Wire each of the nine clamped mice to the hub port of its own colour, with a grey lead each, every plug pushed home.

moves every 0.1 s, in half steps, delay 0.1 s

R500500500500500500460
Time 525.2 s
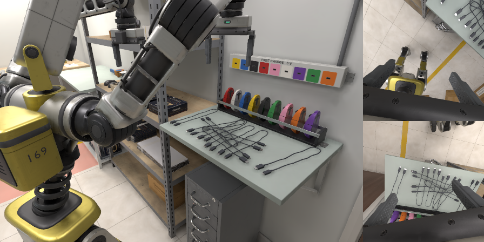C526 R538536413500600500412500547110e507503351 L457542448500600500588500453110e387501457

R502500501503500499460 L499504502
R504500500507500497460 L495512504497502501500
R510502499514498492460 L489526510494504501500
R513500501523496486460 L483542515492504502500
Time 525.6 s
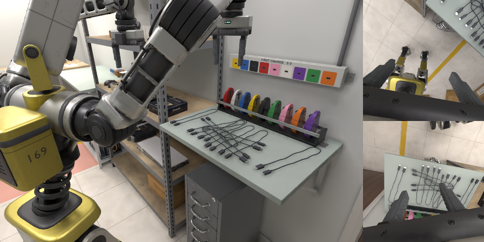C526 R539536413504600508411500546022e507504348 L456546449499600497587499451110e386502459

R517500506533496481500 L476562520489504502500
R520498513540494478500 L464578522486506503500e466530550
R521492523548492473500 L455594523481506504500e458538556
R519484533555492469500 L443608523475502506500e452552562
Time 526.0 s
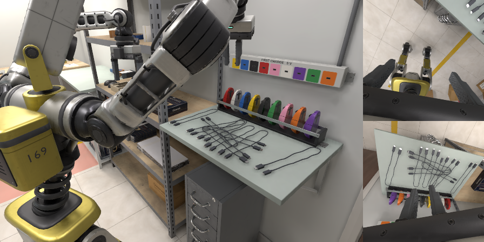C526 R543535417521589540409502542022e510513334 L447565454497599484586495449110e379509470

R514474545561492467500 L431616520474498507500e445562565
R508464555564490470500 L425620514471496508500e441568560
R500456557563488471500 L425618507471492508500e442570551
R494454555560488472500 L423614501470488510500e441570541
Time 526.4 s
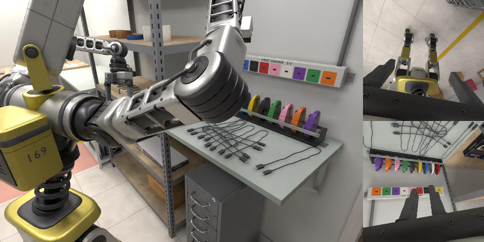C526 R545528427532559574407504537022e516531325 L433588456493594466588490453110e366524483

R490450550557488474500 L427608496472486511500
R487450546553488479500e530572509 L429602493474484512500
R485452543549488482500 L433598491475482513500
R481456538547488482500 L434594489479480515500
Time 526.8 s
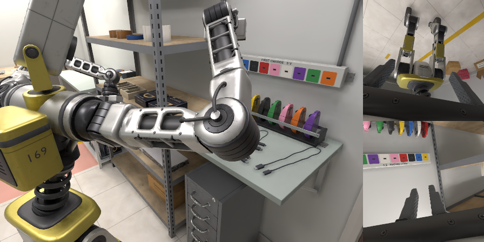C526 R542517437531519593405506530022e522547326 L417611455491584446594489467110e355539489

R482460531543486485500 L437592491480478516500e464554508
R487466525539486487500 L440592490483476515500e462562504
R492472521536486487500 L442594491487476518500e458574502
R493478519532486487500e499500497 L442596494488478519500e457582497
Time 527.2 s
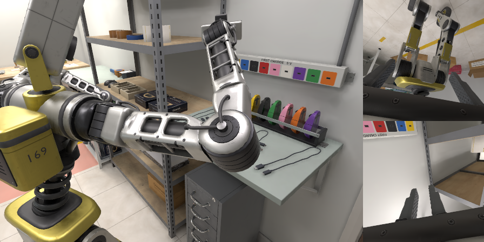C526 R538509443521487597403508522022e523550326 L403632452492574434599497485110e346554490

R493482515529486488500e508514510 L444598495491478518500e459576490
R497488512526486488500 L441598496493476519500e466572486
R499492509523486486500 L442600499496476521500e474560486
R500498507520486484500 L442602499499478521500e476560482
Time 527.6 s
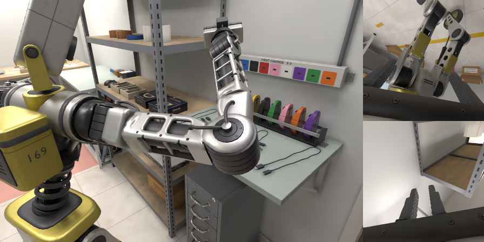C526 R537507446506465593402516513022e524553328 L389656451494569428599514504110e338570487

R501500506518486483500 L441606500503478518500
R500502504515486481500 L440608502505478518500
R498502503513486480500 L443608504506478516500
R494502501511486476500 L446610504509478515500
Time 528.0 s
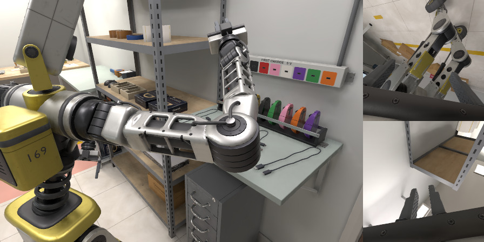C526 R537507447493456589404527506022e526553331 L378677452496570428595525519110e336582483

R490500501510486473500 L448610503511478512500
R487496499507486471500 L450612504515478510500
R485490498506486468500 L454612506517476506500
R481484497506486464500 L456612505521474504500e501558468
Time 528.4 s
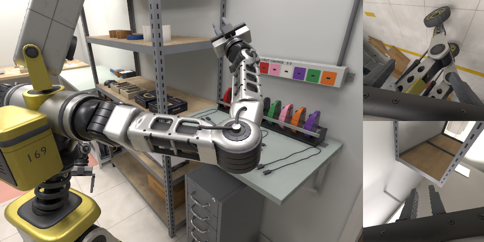C526 R534506447473454585412547498022e529560337 L367702452503576435588529538110e336595477

R474476496506486461500 L458608502522474502500
R469470492505488458500 L460602500522474502500
R468464491506492461500 L461590499523474501500
R469462490506494464500 L460578496523474501500
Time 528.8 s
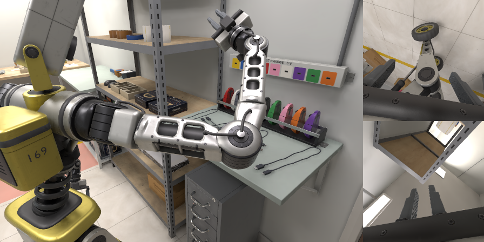C526 R527499445451463579433574493022e532564348 L357726452514587452576522561110e335608467

R471462489506496468500 L461562494521478504500
R477466488506496475500 L464548494517482503500
R483474489505498482500 L473532495512488503500
R490482494502500489500 L480520494508492503500
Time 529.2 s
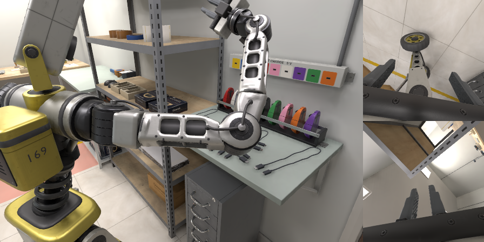C526 R523492442443469577447585495022e534561354 L349736451517592464567516572110e333614458

R493490496502500494500 L491510499
L494504498502498501500
L500500500
hold
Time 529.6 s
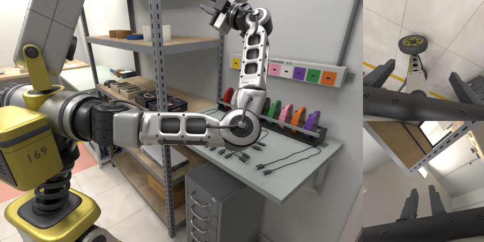C526 R522491442443470576448585495022e534561355 L348737450517592465566515574110e332615457

hold
R500494500 L500494500
R500480500e501482503 L500480500e500480504
R500466500e500464500 L500464500e502464501
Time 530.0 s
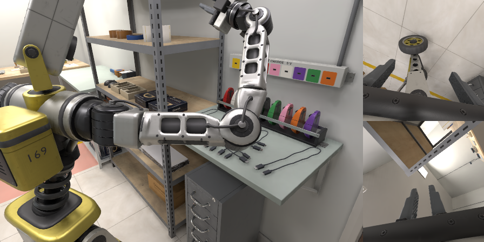C526 R522488442443470576448585495022e534559356 L348733450517592465566515574110e332613458

R500458500e499456497 L502458501e504458498
R500464500e499460497 L501464498e505464496
R500476500e499474497 L501476498e504476498
Re500490500
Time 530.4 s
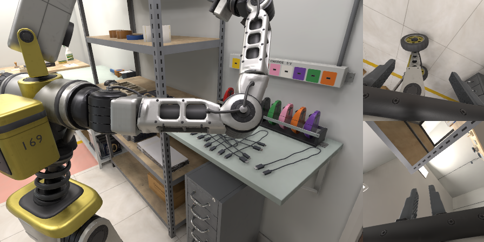C526 R522481442443470576448585495022e534551355 L349727450517592465566515574110e333605457

hold
hold
hold
hold
B502500499
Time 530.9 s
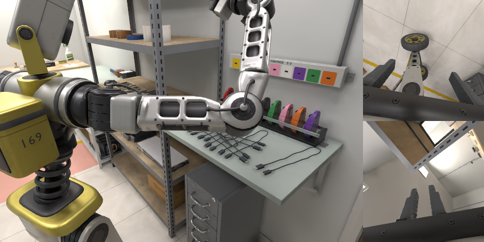C526 R522481442443470576448585495022e534551355 L349727450517592465566515574110e333605458

B511500494
B526500486
B540499479
B551499474
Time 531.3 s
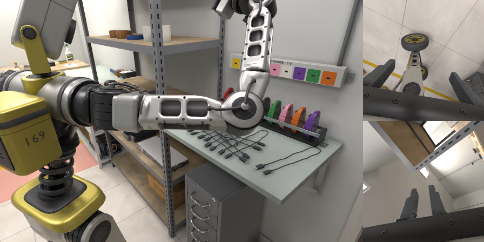C526 R529481446446470578448585497022e538551359 L356727461516592465569515571110e340605469

B557499471
B559498469
B556498471
B548499474
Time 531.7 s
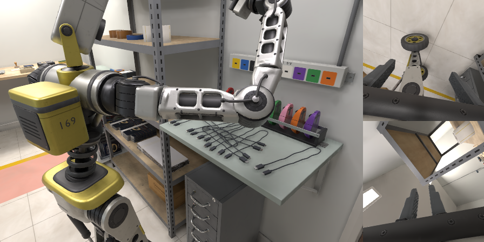C526 R545481456452470583448585501022e548551369 L374727484513592464574515565110e362605496

B537499480
B524499487
R497498497 B510500494
B500500491
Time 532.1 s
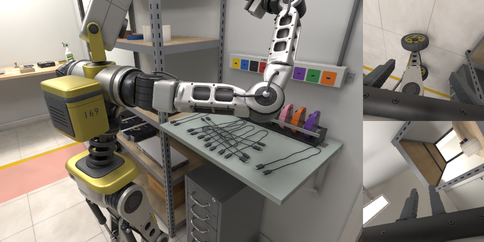C526 R557482461457470585448585504022e553551373 L387727499511592463578516561110e373605508

B498500483
B499500481
B500500489
hold
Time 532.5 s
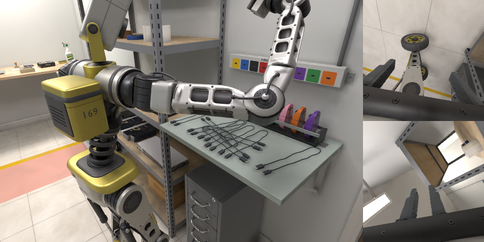C526 R558481454461470587448585506022e551551367 L390727500509592463580515558110e376605510

hold
hold
hold
hold
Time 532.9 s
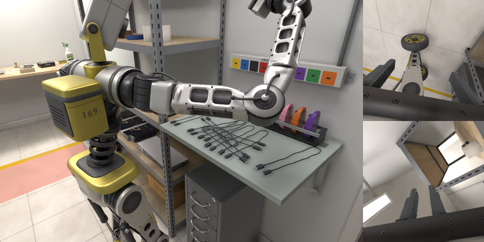C526 R558481455461470587448585506022e551551367 L390727500509592463580515558110e376605510

hold
R489526507498500499500
R476554515494498498500
R464582523488490491500
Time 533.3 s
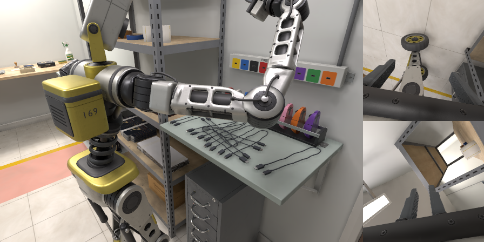C526 R555487456460472587449586504022e550553364 L390727500509592463580515558110e376605510

R453604530478484485500
R447620534467478480500
R445624533460472475500
R445622533456470474500
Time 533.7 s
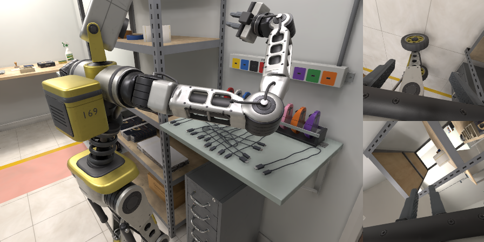C526 R543515464441503581466590473022e550555365 L390727500509592463580515558110e376605510

R448622532456470474500
R446622531456472474500
R446620531456472474500
R448616532456472474500
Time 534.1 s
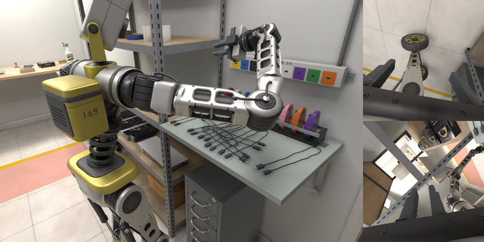C526 R531542471430539560493580440022e553557376 L390727500509592463580515558110e376605510

R450616531458474474500
R450616531458474474500
R449614528458474474500
R450612531459476472500
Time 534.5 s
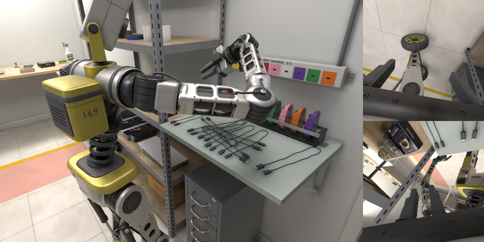C526 R521564477431564533518559421022e555559393 L390727500509592463580515558110e376605510

R451612529461476473500
R451610529461476473500
R451608529461476473500
R451608529463478474500
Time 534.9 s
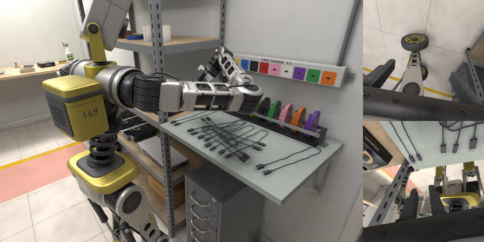C526 R510589483443582498543527414022e551561415 L390727500509592463580515558110e376605510

R450606531466478477500
R450602533473482482500
R448594532481488487500
R454572526490494492500
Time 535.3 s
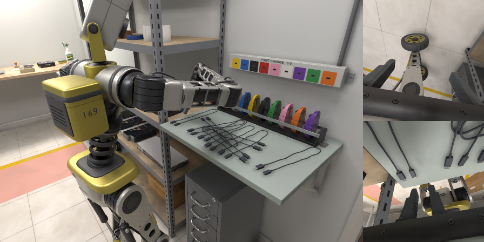C526 R499611490457586473557502418022e540566435 L390727500509592463580515558110e376605510

R467548520
R483524513
R494508504
hold
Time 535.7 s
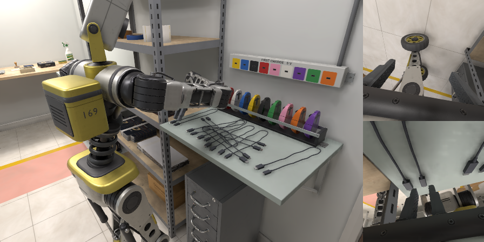C526 R494618493459586471557500418022e536569439 L390727500509592463580515558110e376605510

hold
R497512497
R494526494
R496532494
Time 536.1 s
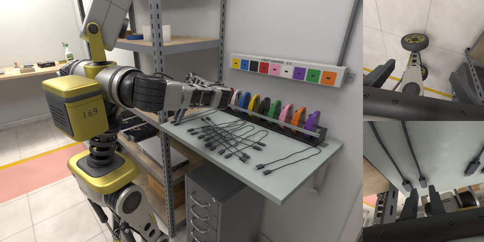C526 R494621492459586471557500418022e536571438 L390727500509592463580515558110e376605510

R498526495
R499516497
hold
R498508499500498500478
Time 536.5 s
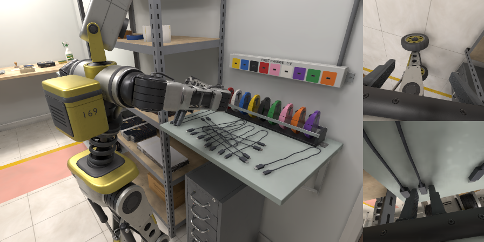C526 R493623492459587472557500418022e536572438 L390727500509592463580515558110e376605510

hold
R497508501500500500500
hold
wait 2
R506482506
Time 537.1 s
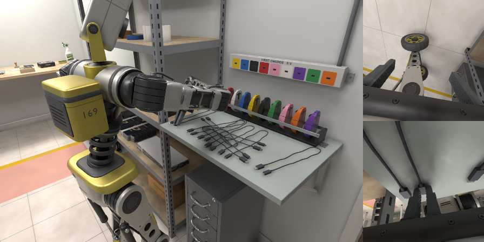C526 R494623491459587471558500418012e536572438 L390727500509592463580515558110e376605510

R519456513503500497500
R546432525512500485500
R573422539524500470500
R592424551535498455500
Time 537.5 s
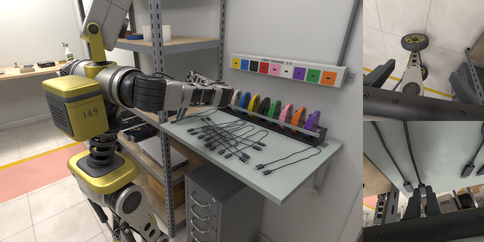C526 R501613496466591477558501418012e538562439 L390727500509592463580515558110e376605510

R601432556544498444500
R607434558549498437500
R610432559549498437500
R610434561547498436500
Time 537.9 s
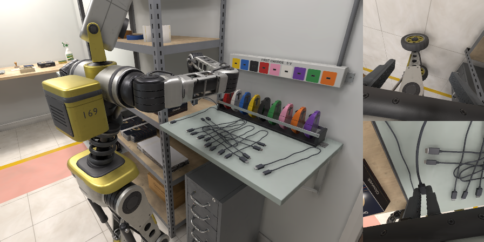C526 R526596510514598514560503420012e543549434 L390727500509592463580515558110e376605510

R608434560547498436500
R610434561547500434500
R610438561547500436500
R607456562539498444500
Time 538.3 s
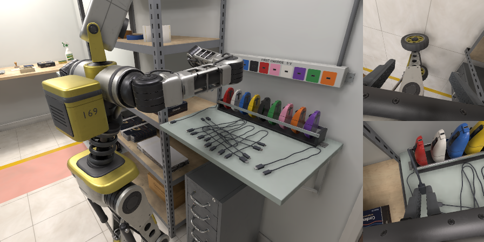C526 R550581523555570544562501421012e544543431 L390727500509592463580515558110e376605510

R601478562531500456500e495508507
R577502551518500475500e490512516
R551514536
R524516517
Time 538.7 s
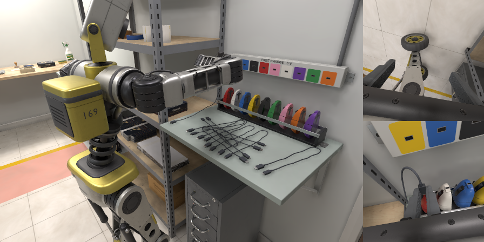C526 R567579534568550554562500422012e543546434 L390727500509592463580515558110e375605511

R507508505
R500504500500500500500
hold
hold
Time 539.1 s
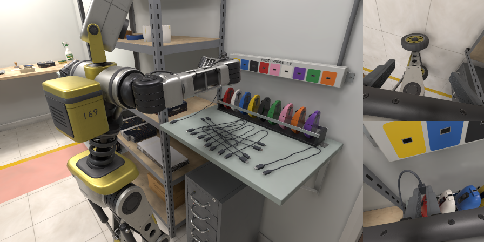C526 R568580535568550554562500422012e543546434 L390727500509592463580515558110e376605511

hold
hold
hold
R499514502
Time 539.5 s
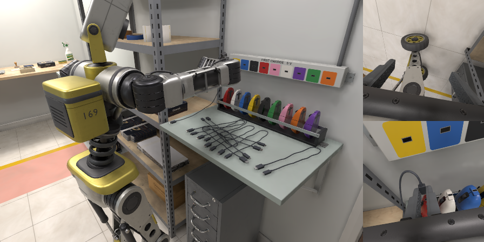C526 R568580535568550554562500422012e543546434 L390727500509592463580515558110e376605511

R499526502502502501500
R502528501
R502524501
R500520500
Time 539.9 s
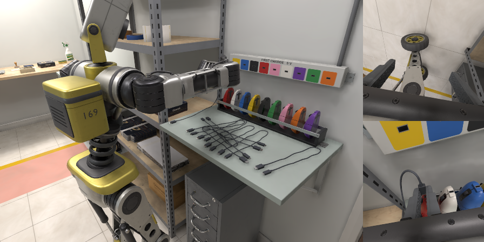C526 R568585535568550554562501421012e542549435 L390727500509592462580515558110e376605511

R500516500
R500516500497500501500
R500522500497500503500
R500530500496500505500
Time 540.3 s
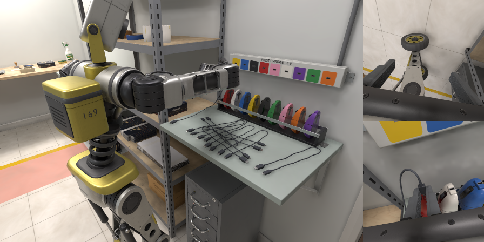C526 R568587535569549554561500421012e542551435 L390727500509592463580515558110e376605511

R501538498494500506500
R501544498493500508500
R500550500492500510500
R500550500490500509500
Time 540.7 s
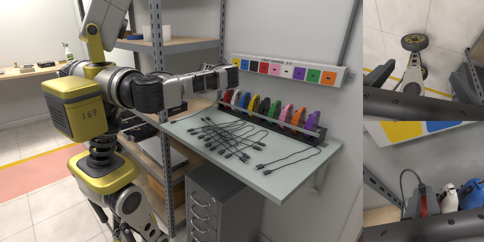C526 R568587535569548554561501421012e542551435 L390727500510592463580515558110e376605511

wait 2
R500548500
R500546500
R500550500
R500556500490500511500
R500558500
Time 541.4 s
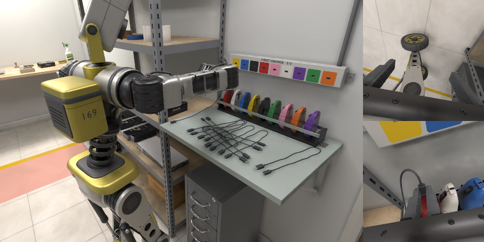C526 R568587535569549554561501421012e542551436 L390727500510592463580515558110e376605511

hold
hold
hold
R501532503496498505500
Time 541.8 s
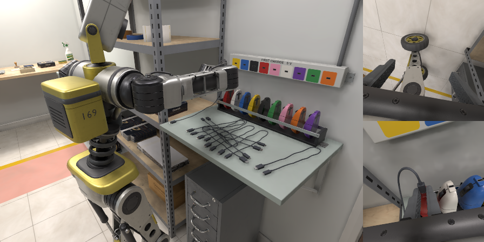C526 R568589535568551553561501421013e542552436 L390727500509592463580515558110e376605511

R501522503497498503500
R501512503497498501500
R501502503500500500510
R501500503500500500500
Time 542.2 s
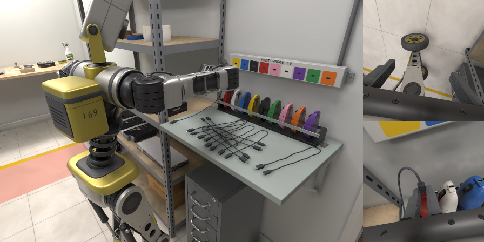C526 R568589535568550553561500421014e542551435 L390727500509592463580515558110e375605511

hold
R500500500
hold
hold
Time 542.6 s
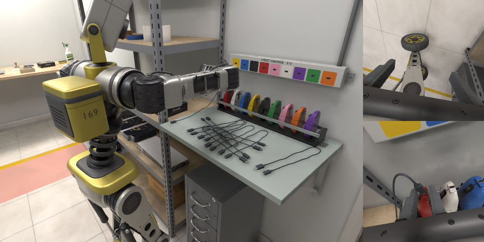C526 R568589535568550553561500421023e542551435 L390727500509592463580515558110e375605511

hold
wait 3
R500494500
R500488500
hold
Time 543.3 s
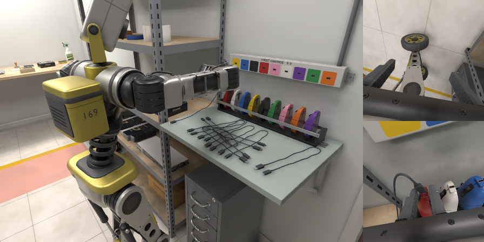C526 R568588535568550553561500421023e542551435 L390727500509592463580515558110e375605511

hold
hold
R500500500500500500477
hold
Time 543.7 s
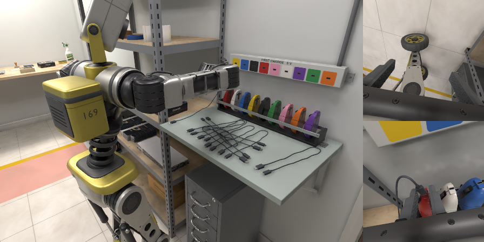C526 R568587535568550553561500421012e542551435 L390727500509592463580515558110e376605511

hold
R500500500
hold
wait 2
R500508500
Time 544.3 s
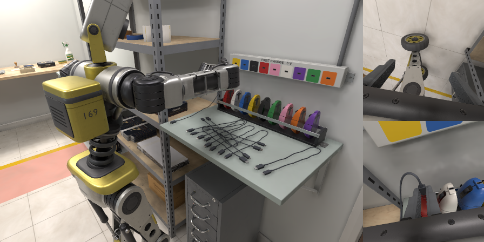C526 R568587535568550553561500421012e542551435 L390727500509592463580515558110e376605511

R500514500499500502500
R500522500497500503500
R500530500496500505500
R500536500494500506500
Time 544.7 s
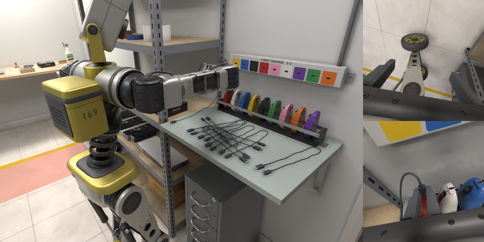C526 R568588535568550553561501421012e542551435 L390727500509592463580515558110e376605511

R500538500
R500538500
hold
hold
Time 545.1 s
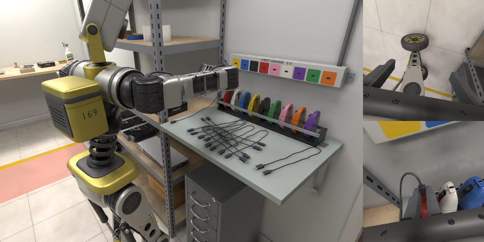C526 R568589535568550553561500421012e542552435 L390727500509592463580515558110e376605511

hold
R500524500496500505500
R500516500497500503500
R500508500497500501500
R500502500500500500511
R500500500
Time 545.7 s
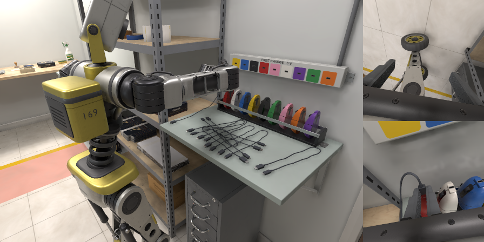C526 R568589535568550553561500421013e542552435 L390727500509592463580515558110e375605511

hold
hold
hold
hold
